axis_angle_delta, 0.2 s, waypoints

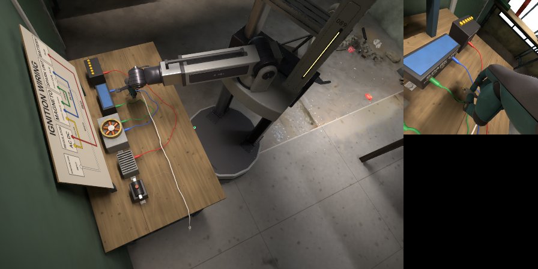R 463 -409 911, 11 17 -98, -38 -91 -20, 0, tips 18 38 104, 19 57 104, 7 33 70, -8 29 64, -17 31 56. Base. Camera 847 199 2019, -39 -18 -91, -66 74 14

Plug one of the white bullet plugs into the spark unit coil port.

position: -1.0 -2.3 -3.7; rotation: 0.34 -0.30 -0.89 1.0; thumb: 0.1 1.7 -1.3; index: 0.3 -1.5 -1.0; middle: 0.0 0.0 0.0; ring: 0.0 0.0 -0.1; little: 0.0 0.0 0.1
base: 0.0 0.0 0.0
